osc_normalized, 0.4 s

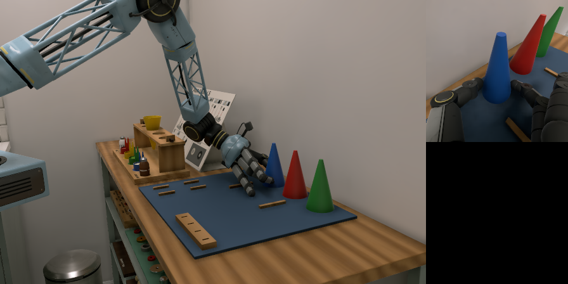R 774 -331 38, 20 -83 -52, -97 -24 0, 57, tips 0 -41 176, 30 122 159, 0 39 178, -30 123 159. Base. Camera -261 -901 411, 78 59 -22, 60 -80 -4

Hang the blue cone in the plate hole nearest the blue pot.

[0.002, 0.002, 0.059, 0.000, 0.000, 0.000, 0.48, 0.000, 0.051, -0.005, 0.000, -0.070, 0.060, 0.000, -0.059, -0.010, 0.000, -0.062, 0.055, 0.000, 0.000, 0.000]
